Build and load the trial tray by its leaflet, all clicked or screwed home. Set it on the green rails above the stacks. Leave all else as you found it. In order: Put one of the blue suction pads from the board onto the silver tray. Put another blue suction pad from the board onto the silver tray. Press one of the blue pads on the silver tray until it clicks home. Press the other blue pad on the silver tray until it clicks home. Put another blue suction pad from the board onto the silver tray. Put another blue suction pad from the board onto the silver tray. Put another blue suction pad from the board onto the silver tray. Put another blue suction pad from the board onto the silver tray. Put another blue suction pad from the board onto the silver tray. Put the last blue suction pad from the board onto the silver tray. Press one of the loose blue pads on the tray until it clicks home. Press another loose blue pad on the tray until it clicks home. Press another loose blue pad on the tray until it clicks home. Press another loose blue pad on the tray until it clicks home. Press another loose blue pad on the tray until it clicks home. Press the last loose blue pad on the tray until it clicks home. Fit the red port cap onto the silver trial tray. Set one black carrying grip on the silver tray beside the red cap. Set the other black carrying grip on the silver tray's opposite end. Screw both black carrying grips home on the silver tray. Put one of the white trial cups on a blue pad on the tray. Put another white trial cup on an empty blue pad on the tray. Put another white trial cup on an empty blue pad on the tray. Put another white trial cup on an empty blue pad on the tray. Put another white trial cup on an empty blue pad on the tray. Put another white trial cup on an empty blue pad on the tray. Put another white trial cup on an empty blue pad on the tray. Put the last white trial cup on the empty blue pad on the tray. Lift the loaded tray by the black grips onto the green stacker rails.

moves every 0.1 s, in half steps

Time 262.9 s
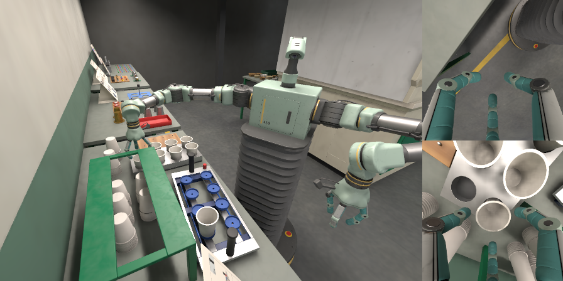C530 R407642470500600500551500414087t500448646i545526647m455526646e454577523 L606628358500600500482500598048t500532646i527484647m472484647e676557365

hold
R503522500
R503548500
R504566502
R501564502t500505500i496498500m504498500
R501548502t500512500i490494500m511494500
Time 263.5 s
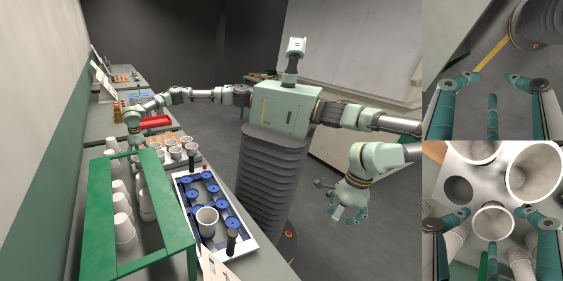C530 R407649470500600500551500414087t500448646i545526647m455526646e454580522 L607628358500600500482500598048t500532646i527484647m472484647e676557365

R501532502t500512500i490494500
Rt500512500i490494500m510494500
Rt500501500i498499500m501499500
Rt500501500i497499499m503498500
hold
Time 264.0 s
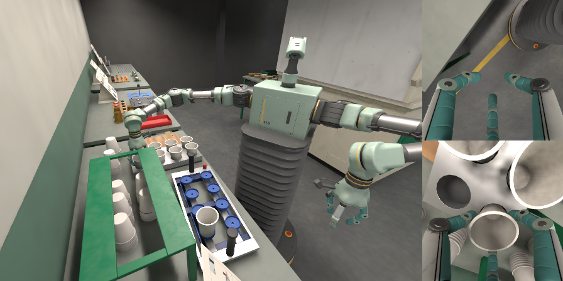C530 R407655470500600500551500414064t500460646i535520647m465520647e454582521 L607628358500600500482500598048t500532646i527484647m472484647e676557365

Rt500503500i496498499
hold
hold
R503482500
R503462500
R503430500m503499499
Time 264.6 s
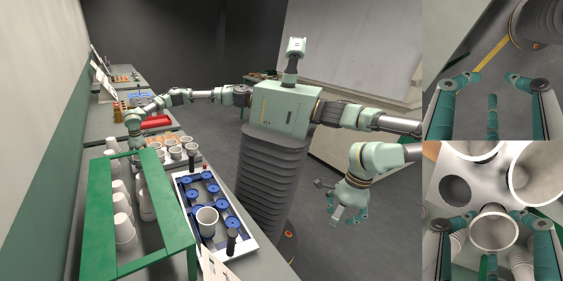C530 R407653470500600500551500414063t500461647i534520646m466520647e454581522 L606628358500600500482500598048t500532646i527484647m472484647e676557365

R504402502500498500500
R509378498500492500500
R514362492500486500500
R521356485500482500500
R526354481502482499500
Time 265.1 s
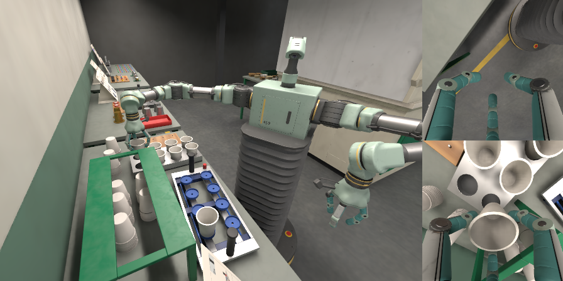C530 R409631469500600500556500417062t500461647i534520646m466520646e454573523 L606627358500600500482500598048t500532646i527484647m472484647e676557365

R534354478502482499500
R540356473502482499500
R551364464500482500500
R563378454500482500500
R582406439500480500500
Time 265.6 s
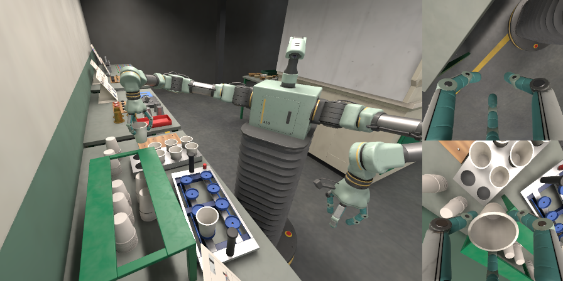C530 R418601461500600500567500426062t500461647i534520646m466519646e454562520 L606628358500600500482500598048t500532646i527484647m472484647e676557365

R598434424500480500500
R611464415500480500500
R618482410500482500500
R618494410502482499500
R618498410502482499500
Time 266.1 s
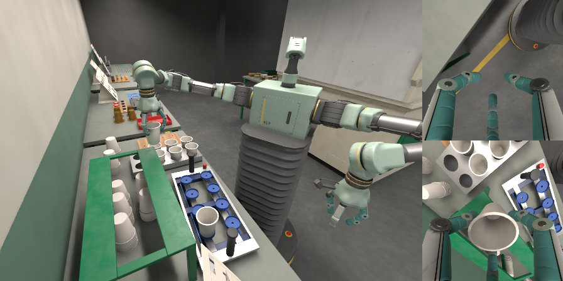C530 R440595444500600501576501435062t500462647i534520646m466519646e453558511 L607628358500600500482500598048t500532646i527484647m472484647e676557365

R618504410500482497500
R618508410499482498500
R618518410499482498500
R616526411500480500500
R615534413500480500500
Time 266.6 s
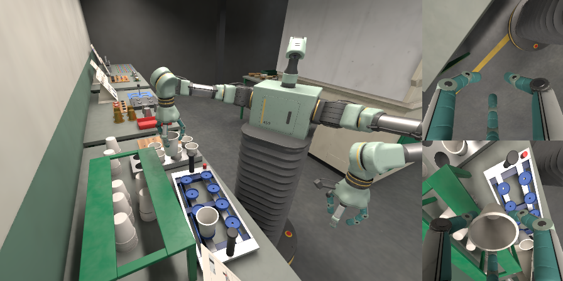C530 R463598426500600501584501446062t500462647i534520646m466519646e453559494 L607628358500600500482500598048t500532646i527484647m472484647e676557365

R614538416499480498500
R614540416499482498500
R613542417499482498500
R611542415499482498500
R611542415497480500500
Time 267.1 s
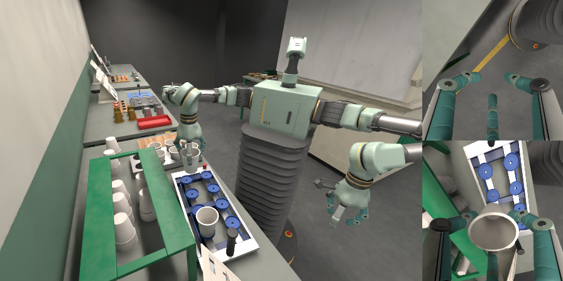C530 R485607408500600501590500457062t500462647i534520646m466519646e458565473 L607628357500600500482500598048t500532646i527484647m472484647e676557365

R611542415499480498500
R611542415498480501500
R611540415500482500500
R611542415498482501500
R611542415499482498500
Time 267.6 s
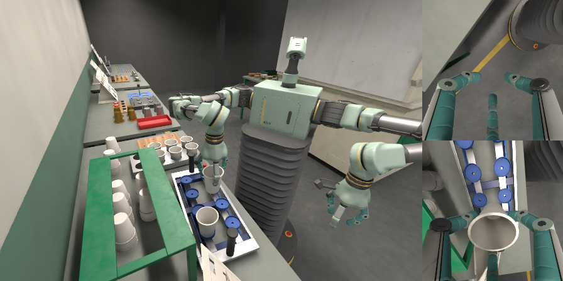C530 R508616390500600501595501470062t500462647i534520646m466519646e470570451 L607628357500600500482500598048t500532646i527484647m472484647e676557365

R610540416497482500500
R599538425499484498500
R585532437497486500500
R555520460499490498500
R531508481
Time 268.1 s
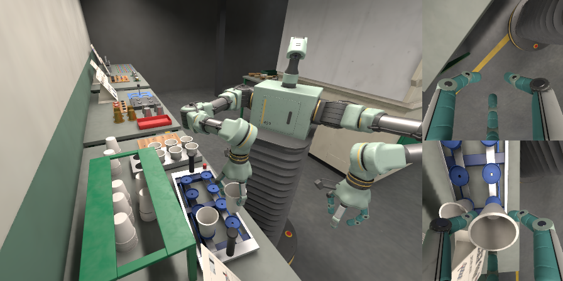C530 R525623377500600501598500479062t500462647i534520646m466519646e485574434 L607628357500600500482500598048t500532646i527484647m472484647e676556365

hold
hold
hold
R498498504498500501500
R500498503
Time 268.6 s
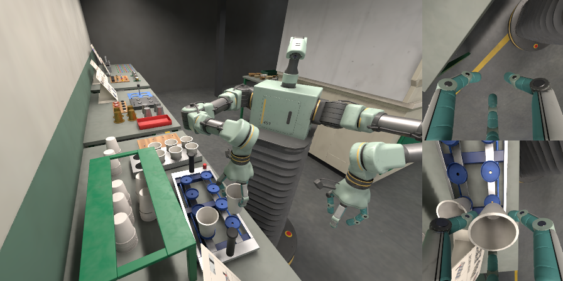C530 R526623376500600500598500480062t500462647i534520646m466519646e486574434 L607628357500600500482500598048t500532646i527484647m472484647e676556365

hold
R500514503
R497544503
R497574503
R496588501
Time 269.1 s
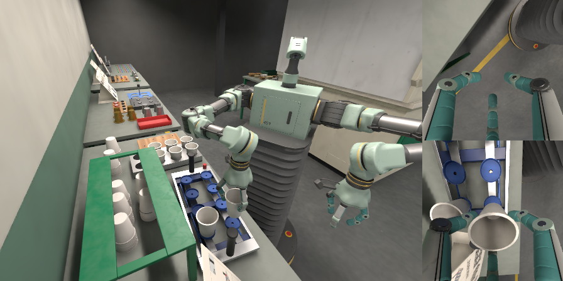C530 R526630376500600500598500480062t500462647i534520646m466519646e486578434 L607628357500600500482500598048t500532646i527484647m472484647e676556365

R497582503
R498562504
R500542503
R500530503
R500522503
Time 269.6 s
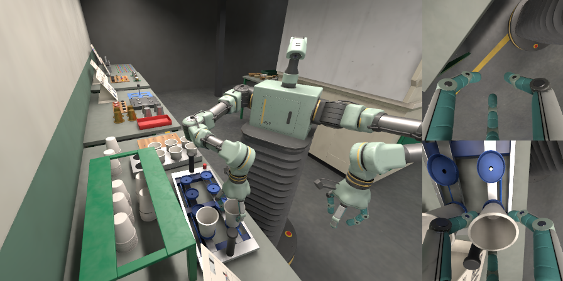C530 R526642376500600500598500480062t500462647i534520646m466519646e486586435 L607628357500600500482500598048t500532646i527484647m472484647e676556365

hold
Rt500501500i499500500m501500500
Rt500499500i501500500m499500500
Rt500498500i502501500m498501500
Rt500497500i503502500m497501500
Rt500496500i504502500m496502500
Rt500490500i508505500m492505500
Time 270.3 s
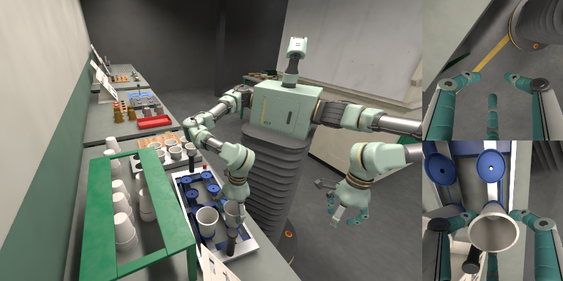C530 R525643376500600500598500480069t500458647i537521646m463521646e487588435 L607628357500600500482500598048t500532646i527484647m472484647e676556365

Rt500489500i509505500m491505500
hold
hold
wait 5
R497498505
hold
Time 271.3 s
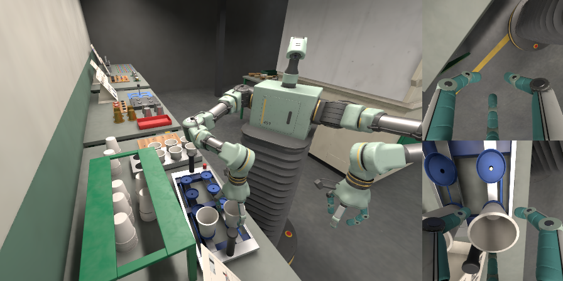C530 R525643376500600500598500480087t500448647i545526646m455526646e486588435 L607628357500600500482500598048t500532646i527484647m472484647e676556365

hold
hold
hold
R501470504
R501440504
R498408507
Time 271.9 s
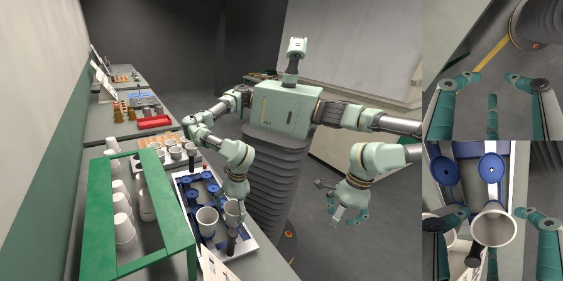C530 R525639376500600500598500480087t500448647i545526646m455526646e486586435 L607628357500600500482500598048t500532646i527484647m472484647e676557365

R491398518
R472416545
R457444574
R448478585502500499500
R455500578
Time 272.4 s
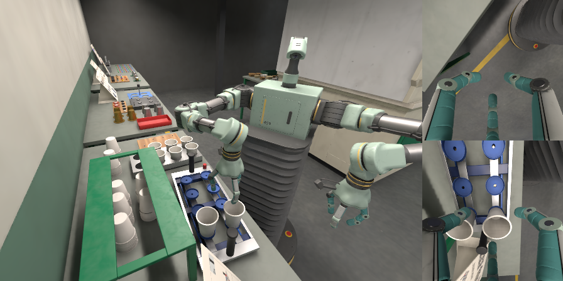C530 R519626386500600500598500480088t500448647i545526646m455526646e478576441 L607628357500600500482500598048t500532646i527484647m472484647e676556365

R472508551
hold
R498502510
hold
hold
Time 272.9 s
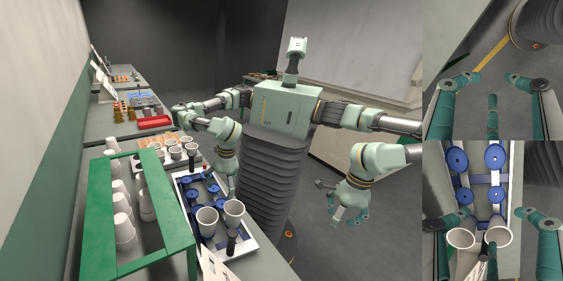C530 R516627391500600501598500480088t500448647i545526646m455526646e473578446 L607628357500600500482500598048t500532646i527484647m472484647e676557365

hold
hold
B499500499
B492499489
B479499472
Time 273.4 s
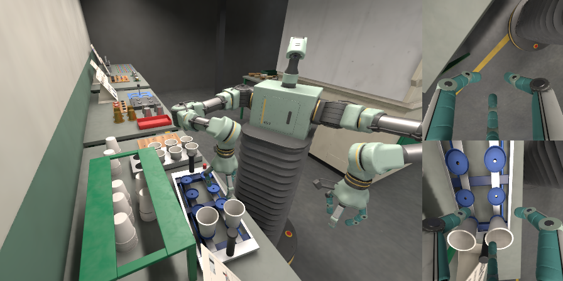C530 R515628393500600501598500478088t500448647i545526646m455526646e474578448 L605628358500600500484500599048t500532646i527484647m472484647e675557365

B469499457
B467499455
B474499466
B487499484
hold
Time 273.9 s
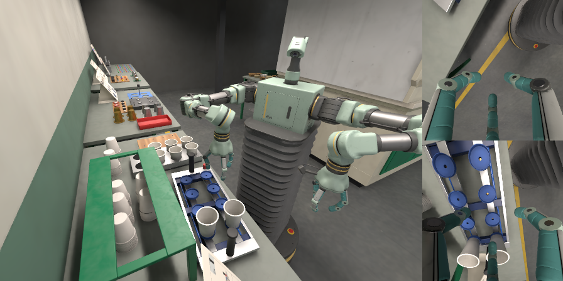C530 R513626415500600500595500468088t500448647i545526646m455526646e477578473 L599626370499600499495501600048t500532646i527484647m472484647e668557367

hold
hold
hold
hold
hold
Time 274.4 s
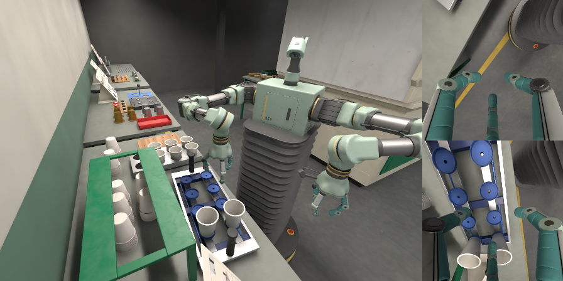C530 R513627413500600500595500468088t500448647i545526646m455526646e477578473 L598627368500600500495500600048t500532646i527484647m472484647e668556367

hold
hold
hold
hold
hold
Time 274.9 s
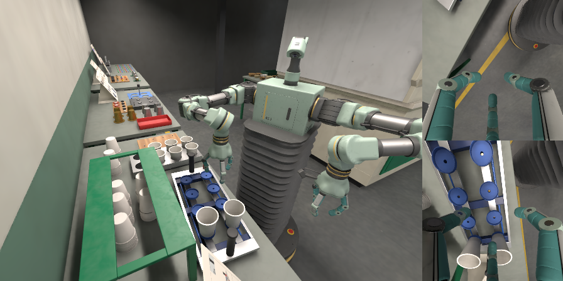C530 R512628412500600501595500468088t500448647i545526646m455526646e477578473 L598628368500600500495500600048t500532646i527484647m472484647e668557367

hold
R477498526500506500500
R452500549500512500500
R422502576500518500500
R406502594500522500500
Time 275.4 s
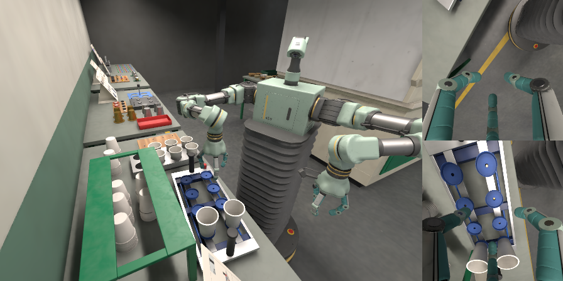C530 R505628420500600501592500462088t500448647i545526646m455526646e473578479 L598628368500600500495500600048t500532646i527484647m472484647e668557367

R396502604500526500500
R393502607500528500500
R393502607500528500500
R395502605500526500500 L501498502
R395502605500526500500
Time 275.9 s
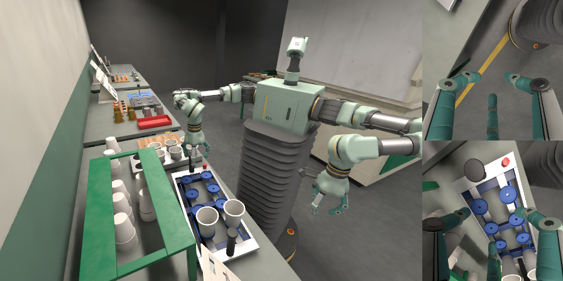C530 R486629438500600500585500447088t500448647i545526646m455526646e464579505 L598628368500600500495500600048t500532646i527484647m472484647e668557367

R393502607500526500500
R393502607501526502500
R393502607501526502500
R393504607501526502500
R395506605500526500500
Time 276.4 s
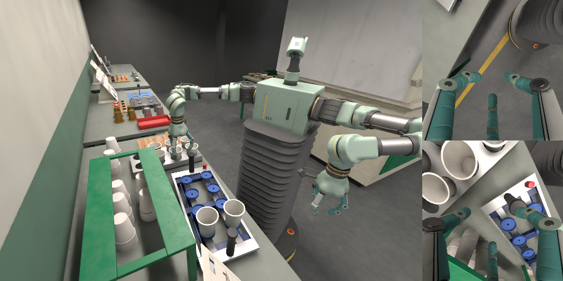C530 R462630461500600500573500431088t500448647i545526646m455526646e463578529 L598628368500600500495500600048t500532646i527484647m472484647e668557367

R394508604500528500500
R395510605500528500500
R395512605500528503500
R395514605500526503500
R395516605500526503500
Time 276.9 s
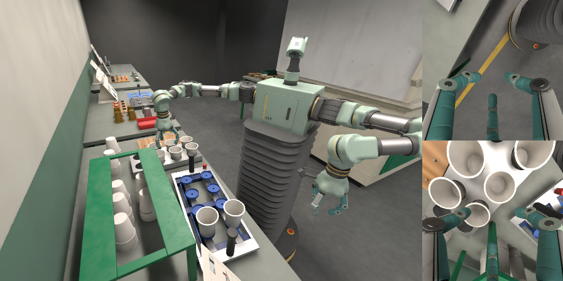C530 R440632482500600500558500419088t500448647i545526646m455526646e466577547 L598628368500600500495500600048t500532646i527484647m472484647e668557367

R396516604501526502500
R395516603501526502500
R401520598501526502500
R427536575500522500500
R455548549498516501500
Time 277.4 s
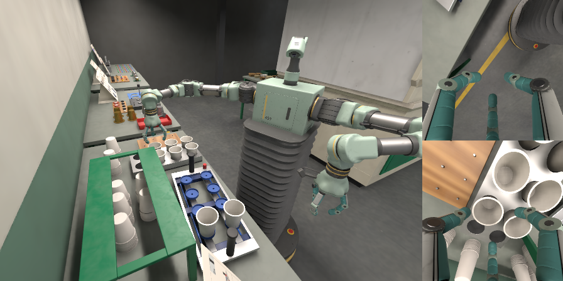C530 R421638501501600500543500410088t500448647i545526646m455526646e468578553 L598628368500600500495500600048t500532646i527484647m472484647e668557367

R482542522
R495524509500504503500
hold
hold
hold
hold
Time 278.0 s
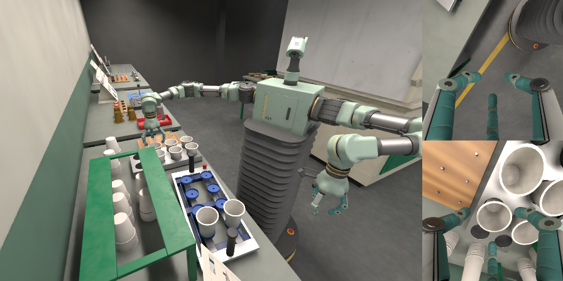C530 R419642502500600500541500409088t500448647i545526646m455526646e468580554 L598628368500600500495500600048t500532646i527484647m472484647e668557367

hold
R503496497
R505496496
hold
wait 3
R503522500
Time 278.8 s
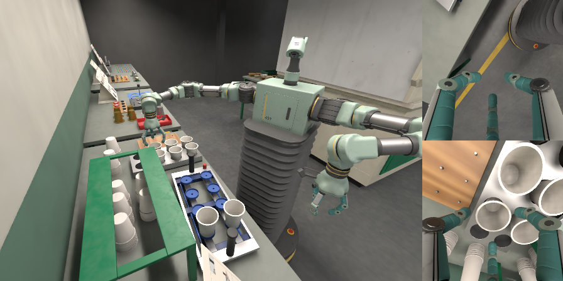C530 R419642502500600500541500409088t500448647i545526646m455526646e468580554 L598628368500600500495500600048t500532646i527484647m472484647e668557367

R504546502502500499500
R504564502
R504564502t500504500i496498500m504498500
R503548500t500512500i489494500m511494500
R503532500t500512500
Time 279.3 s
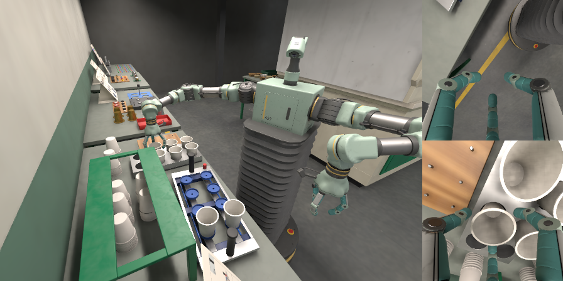C530 R420653502501600500541500409080t500452647i542524646m458524646e468584552 L598628368500600500495500600048t500532646i527484647m472484647e668557367

Rt500512500i490494500m510494500
Rt500501500i499499500m501499500
Rt500502500i497498500m503499500
R503498500
Rt500503500m504498500
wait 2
Rt500502499i497499499
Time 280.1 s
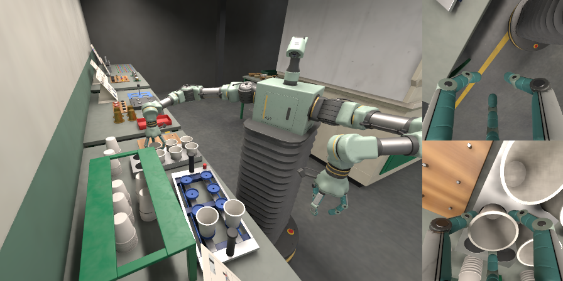C530 R420655502500600500541500409062t500461647i534520647m466520647e468584552 L598628368500600500495500600048t500532646i527484647m472484647e668557367

R501490502m502498499
R501476502
R501448502
R503418500
R506392498
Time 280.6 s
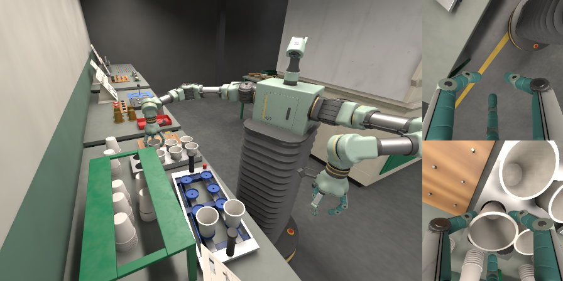C530 R419647502500600500541500409062t500461646i534520646m466519646e468582553 L598628368500600500495500600048t500532646i527484647m472484647e668557367

R509372492
R518366478
R532372454
R549390427
R563414406
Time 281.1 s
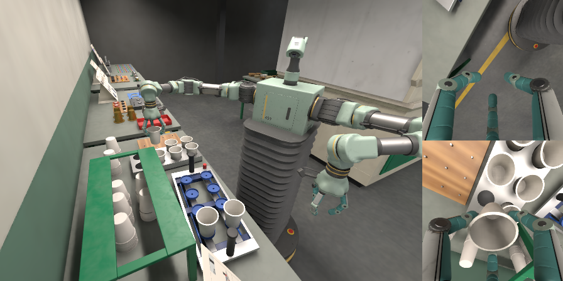C530 R424623494500600500541500409062t500461646i534520646m466519646e467574551 L598628368500600500495500600048t500532646i527484647m472484647e668557367

R573434393i498498500m503500500
R578450386
R579460382
R581470381
R583480379
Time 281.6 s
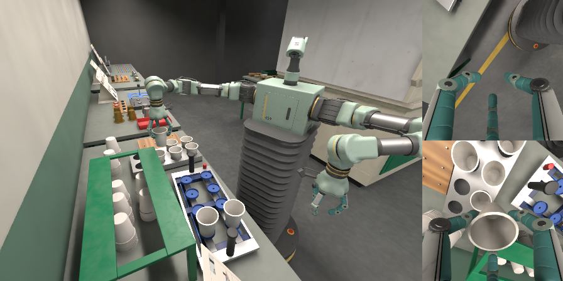C530 R439614471500600500541500409062t500461646i534519646m467520646e463571537 L598628368500600500495500600048t500532646i527484647m472484647e668557367

R583490379
R583498379
R581504378
R581510378m502498500
R580512379
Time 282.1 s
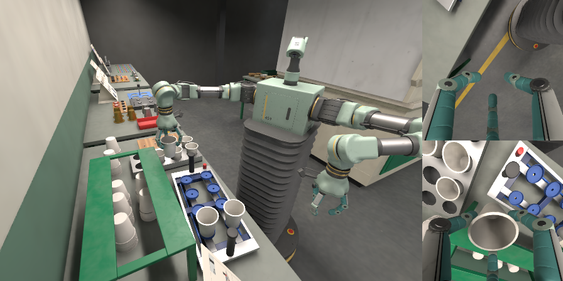C530 R454614449500600501541501409062t500461646i534519646m467520646e462572516 L598628368500600500495500600048t500532646i527484647m472484647e668557367

R581516381
R581516381
R581516381m502499499
R581514381
R581514381
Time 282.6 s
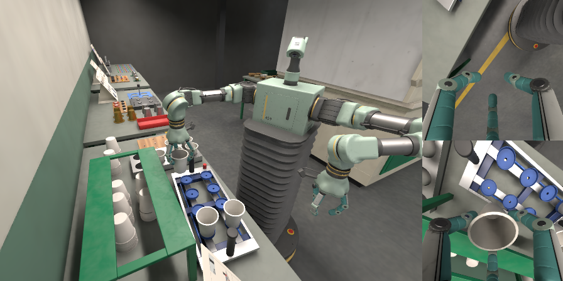C530 R470618424500600501541501409062t500461646i534519646m466519646e467575493 L598628368500600500495500600048t500532646i527484647m472484647e668557367

R581516381
R581516381
R581516381e571492381
R576514387
R568512399
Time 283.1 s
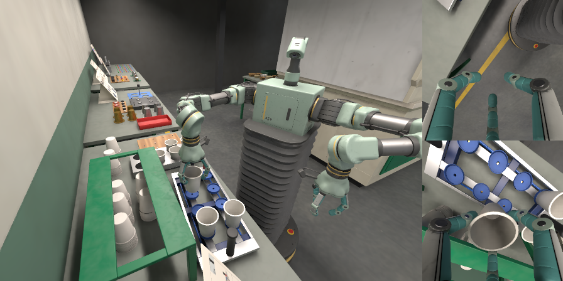C530 R487622397500600501541501409062t500461646i534519646m466519646e480574469 L598628368500600500495500600048t500532646i527484647m472484647e668557367

R551508426
R530504458
hold
hold
hold
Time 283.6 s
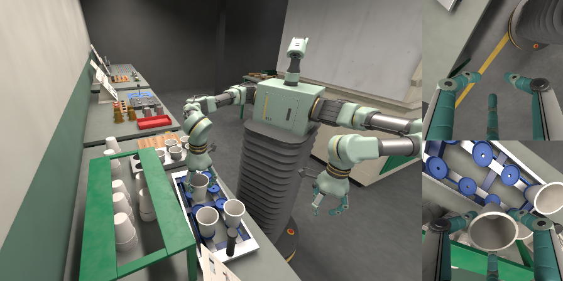C530 R492623389500600501541501409062t500461646i534519646m466519646e487574459 L598628368500600500495500600048t500532646i527484647m472484647e668557367

R501498504
hold
hold
R499498506
hold
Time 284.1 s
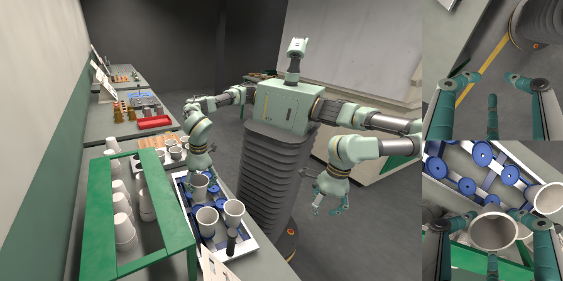C530 R493623389500600500541500409062t500461646i534519646m466519646e487574459 L598628368500600500495500600048t500532646i527484647m472484647e668557367

hold
hold
hold
R501530504i497499499
R501560504
R501588504
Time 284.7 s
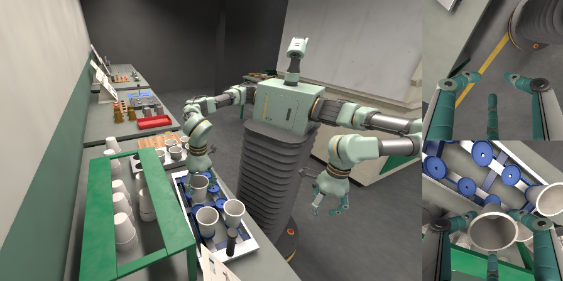C530 R493627390500600500541500409061t500461646i534519646m466519646e487576460 L598628368500600500495500600048t500532646i527484647m472484647e668557367

R500588503
R501572504
R501552504
R501534504
R500524503
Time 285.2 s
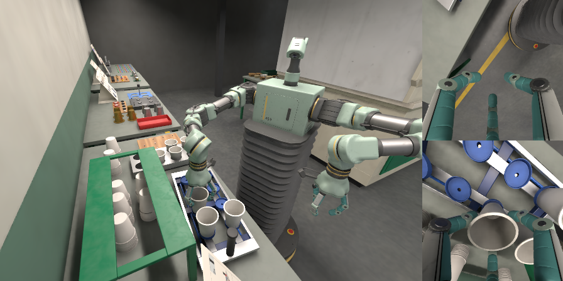C530 R492641390500600500541500409061t500461646i534519646m466519646e487586460 L598628368500600500495500600048t500532646i527484647m472484647e668557367

R501516504
Rt500501500m502500500
Ri499500500m501500500
Rt500499500i501501500m499500500
Rt500498500i503501500m498501500
Rt500496500i504502500m496501500
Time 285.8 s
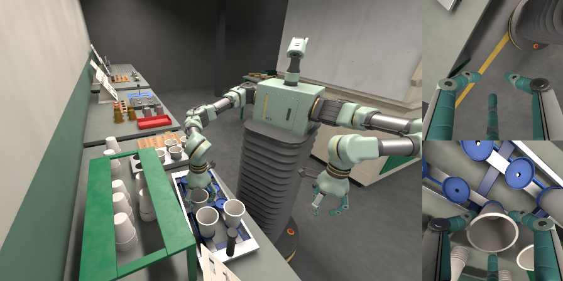C530 R493643390500600500541500409064t500460646i535520646m465520646e488587461 L598628368500600500495500600048t500532646i527484647m472484647e668557367

Rt500495500i505502500m496502500
Rt500489500i509506500m490505500
hold
Rm493504500
hold
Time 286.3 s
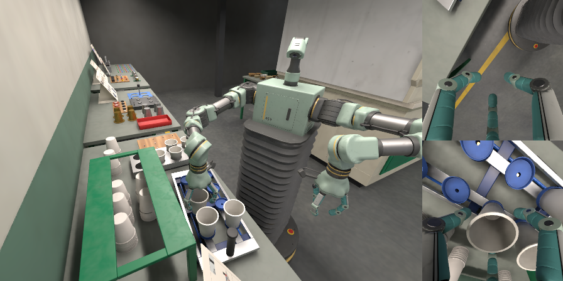C530 R493643390500600500541500409085t500449646i543525646m456525646e488587461 L598628368500600500495500600048t500532646i527484647m472484647e668557367

hold
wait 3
R500468503
R498436504
R496402508
R489388519
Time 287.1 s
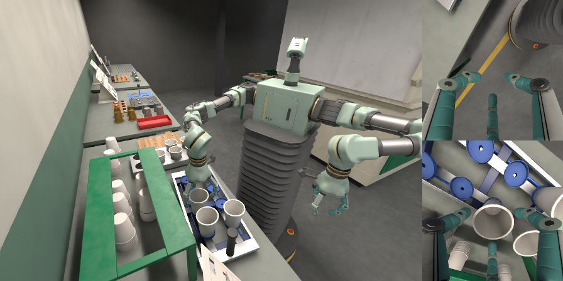C530 R492634390500600500541500409087t500449646i544526646m455526646e487582461 L598628368500600500495500600048t500532646i527484647m472484647e668557367

R474394544500502500500
R452410572
R437430597500504500500
R427444610
R425452614
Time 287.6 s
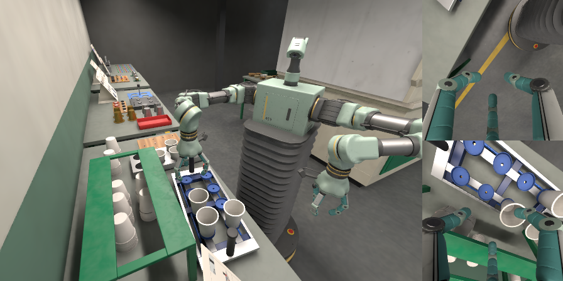C530 R482618405500600500539500408087t500449646i544526646m455526646e477572473 L598628368500600500495500600048t500532646i527484647m472484647e668557367

R425456614500502500500
R425462614
R424466616500504500500
R422474617e464492606
R422480620e469496602
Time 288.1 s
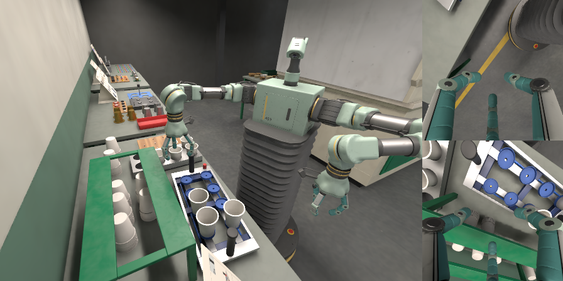C530 R466611428500600499538500407087t500449646i544526646m455526646e467567495 L598628368500600500495500600048t500532646i527484647m472484647e668557367

R421488618502502499500
R419492619
R421496618500504500500
R422500620
R423498618
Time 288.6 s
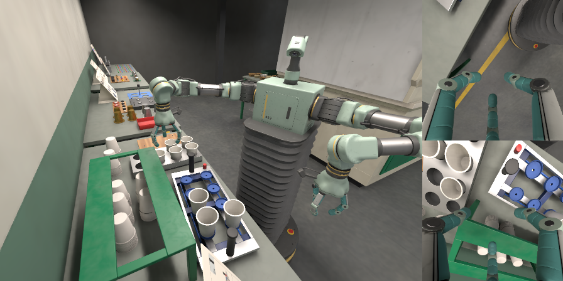C530 R450610451500600499536499407087t500449646i544526646m455526646e462567517 L598628368500600500495500600048t500532646i527484647m472484647e668556367

R423502618501502502500
R424514616
R427530610501504502500
R435560598
R447586581500504500500
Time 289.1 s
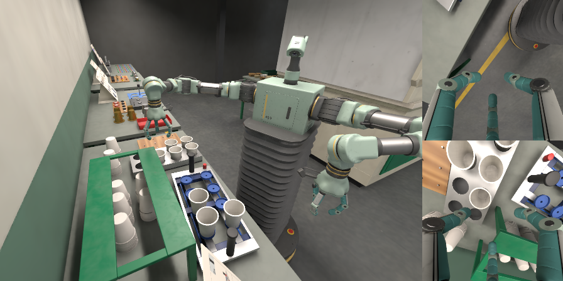C530 R435616473500600500535500406087t500449646i544526646m455526646e463569535 L598628368500600500495500600048t500532646i527484647m472484647e668556367

R459610564
R469620548
R481616533500502500500
R489600519
R498566510
